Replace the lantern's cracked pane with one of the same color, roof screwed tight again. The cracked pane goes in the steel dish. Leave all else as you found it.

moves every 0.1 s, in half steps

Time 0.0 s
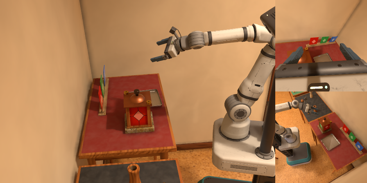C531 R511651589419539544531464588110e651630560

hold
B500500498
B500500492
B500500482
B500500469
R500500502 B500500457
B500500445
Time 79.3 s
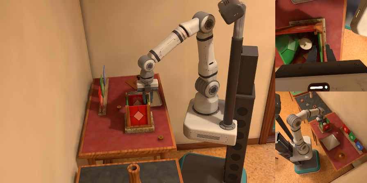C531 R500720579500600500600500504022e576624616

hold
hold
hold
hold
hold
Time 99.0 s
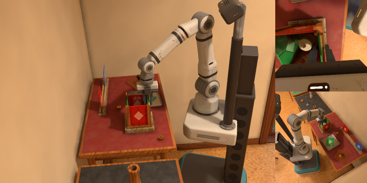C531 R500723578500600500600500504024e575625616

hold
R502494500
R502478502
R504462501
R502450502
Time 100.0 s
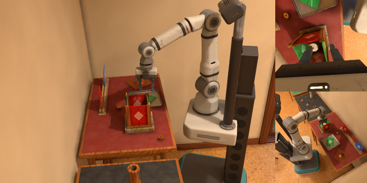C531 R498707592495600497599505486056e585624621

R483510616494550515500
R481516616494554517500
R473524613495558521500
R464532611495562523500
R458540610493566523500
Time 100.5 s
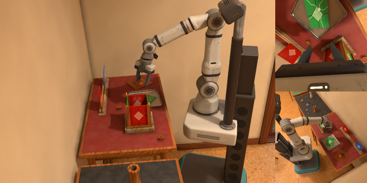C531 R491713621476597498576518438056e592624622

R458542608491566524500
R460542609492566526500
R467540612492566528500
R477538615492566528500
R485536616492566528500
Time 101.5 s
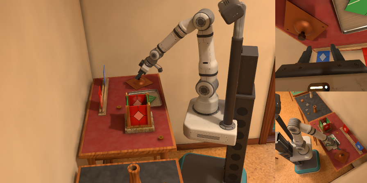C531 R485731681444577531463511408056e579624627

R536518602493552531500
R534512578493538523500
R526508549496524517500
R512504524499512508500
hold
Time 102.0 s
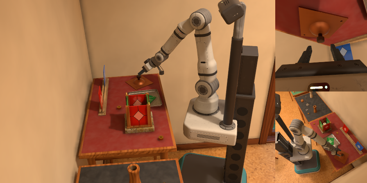C531 R491733695442569543440500420056e576625631

hold
hold
R489516508
R478534515
R471546521
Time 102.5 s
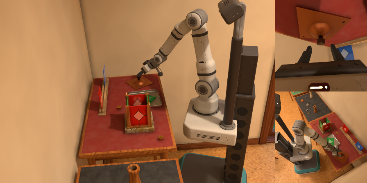C531 R488738697443570543440500420056e571626635

R473542520500502500500
R476536518
R480530515
R489518510
hold
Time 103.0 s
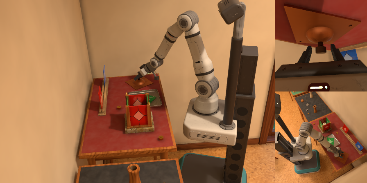C531 R483746701443570544439500421056e561630643

hold
R500500500500500500460
R500500500500500500460
R500500500500500500460
R502500500500500500460
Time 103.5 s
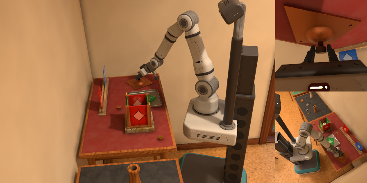C531 R483746701443569544439500421030e561630643

R500500500500500500466
hold
hold
hold
R500482500
R500462498
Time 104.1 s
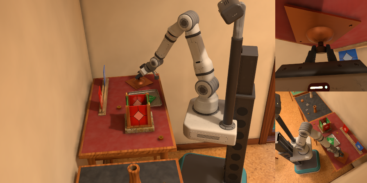C531 R483744701443570544439500421029e561629642

R494444489500496500500
R488436472500492500500
R475436443502486500500
R467438416502478500500
R467442400502474500500
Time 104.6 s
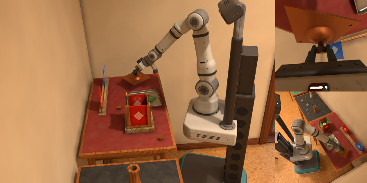C531 R478728687439570537450501414029e572625632

R470442393502474498500
R475442389500472498500
R481444388500472500500
R489446386500472502500
R494446384500470500500
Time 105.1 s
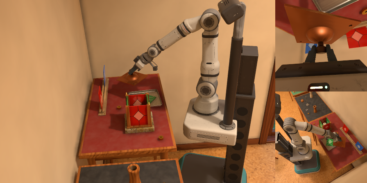C531 R474714659432570521472502404029e587624622

R500446383498470500500
R507446386498468500500
R517446386498468500500
R523448385498468502500
R527452385498468502500
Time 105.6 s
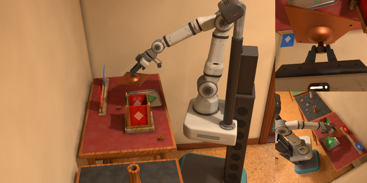C531 R478701629429570500500501400029e603625620

R527458385498468500500
R522464381498468500500
R518472378498470500500
R512482377500472500500
R505490376500476500500
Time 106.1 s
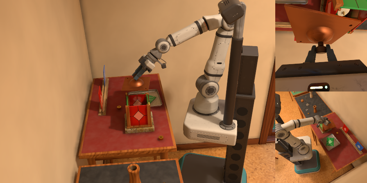C531 R483693598431570482526501403029e611626625

R502496378498478500500
R505500386498482500500
R505512416498486502500
R504524449498490502500
R503526477
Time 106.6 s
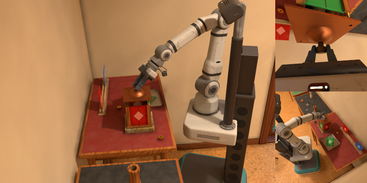C531 R484697577434570473538500408029e603625628

R501514492
R502504498
hold
R500500502
hold
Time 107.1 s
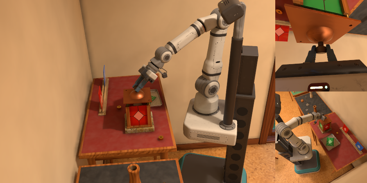C531 R484698576434570472538500408029e602625628

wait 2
R500500500
R500502500
R500506502
R500508502
R500510500
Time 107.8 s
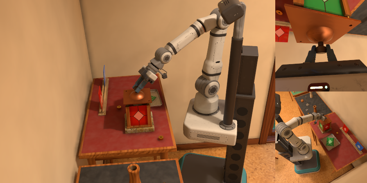C531 R484699577434570472538500408029e602625628

R500510500
R502510500
R502512500
R500512500
R500510500
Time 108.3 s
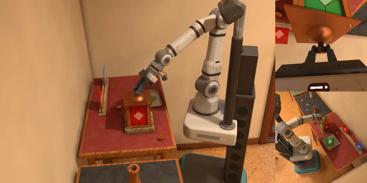C531 R484703577434570472538500408029e600624627

R500510500
R500508500
R500506500
hold
hold
R500498500500500500500
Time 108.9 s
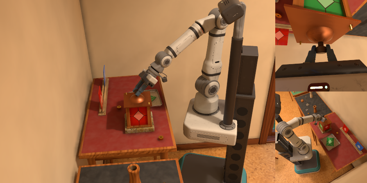C531 R484704577433569472538500408029e599624627

hold
hold
hold
R500500500500500500526
hold
hold
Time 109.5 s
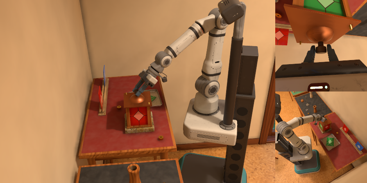C531 R484704577433569472538500408039e599624627

hold
hold
hold
R502498500
R511478504
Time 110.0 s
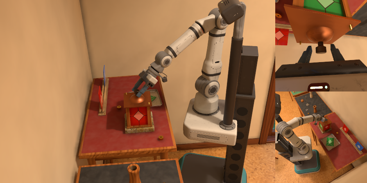C531 R484704577434569472538500408055e600624627

R522454511502500500491
R531442528506500499500
R528450548510498497500
R516486580515496494500
R504522605523492490500
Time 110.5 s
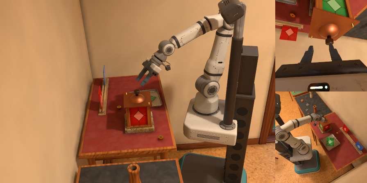C531 R490695590436574477541507409046e612627630

R491548613530484485500
R478558609533474481500
R452568584535464475500
R428574558534458471500
R414582535533454467500
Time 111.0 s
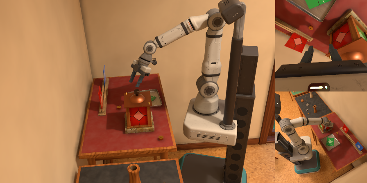C531 R478711611459590484569519430046e593624622

R415584525529456467500
R420588520525458468500
R426594519524458470500
R439596521520460471500
R449592522516464473500
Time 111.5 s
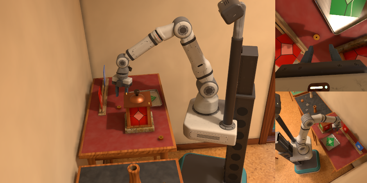C531 R459735617492600495594506465046e549631621

R462570518513474480500
R477548512508482489500
R491522505503492495500
R498506502
hold
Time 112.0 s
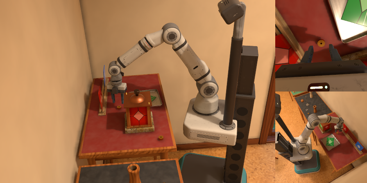C531 R455744619500600500597500476046e535639621

R502498498500500500500
hold
R500502500
R500514500
R500532502
